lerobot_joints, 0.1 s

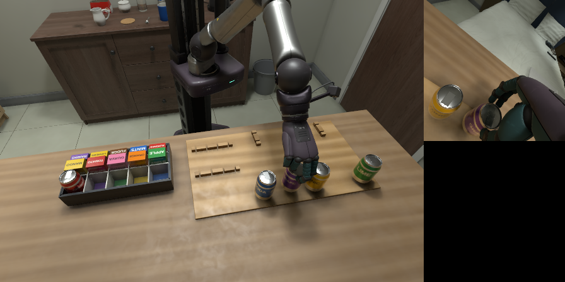R joints -28 47 -56 77 47 40 -13, 700 -61 122, 0 0 -100, 94 -33 0, 44, tips 16 17 124, 24 75 126, 6 75 125, -10 40 60, -21 39 55. Torso joints 560. Base. Camera 905 -419 623, -59 31 -74, 49 87 -3
{"j1.pos": -28.1, "j2.pos": 47.0, "j3.pos": -56.0, "j4.pos": 76.6, "j5.pos": 47.1, "j6.pos": 39.7, "j7.pos": -13.2, "grip.pos": 46, "thumb_x.pos": 15.5, "thumb_y.pos": 16.6, "thumb_z.pos": 124.5, "index_x.pos": 24.1, "index_y.pos": 75.3, "index_z.pos": 125.6, "middle_x.pos": 6.2, "middle_y.pos": 75.3, "middle_z.pos": 125.2, "ring_x.pos": -9.9, "ring_y.pos": 39.9, "ring_z.pos": 60.4, "little_x.pos": -21.1, "little_y.pos": 39.4, "little_z.pos": 54.9, "t1.pos": 560.2, "forward.pos": 0.0, "left.pos": 0.0, "turn_left.pos": 0.0}

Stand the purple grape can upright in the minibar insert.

{"j1.pos": -28.5, "j2.pos": 43.9, "j3.pos": -60.3, "j4.pos": 71.5, "j5.pos": 44.4, "j6.pos": 47.7, "j7.pos": -10.8, "grip.pos": 30, "thumb_x.pos": 16.9, "thumb_y.pos": 39.6, "thumb_z.pos": 119.5, "index_x.pos": 22.7, "index_y.pos": 63.1, "index_z.pos": 123.5, "middle_x.pos": 6.0, "middle_y.pos": 63.0, "middle_z.pos": 121.8, "ring_x.pos": -9.9, "ring_y.pos": 40.5, "ring_z.pos": 57.8, "little_x.pos": -20.7, "little_y.pos": 39.5, "little_z.pos": 53.7, "t1.pos": 560.2, "forward.pos": 0.0, "left.pos": 0.0, "turn_left.pos": 0.0}
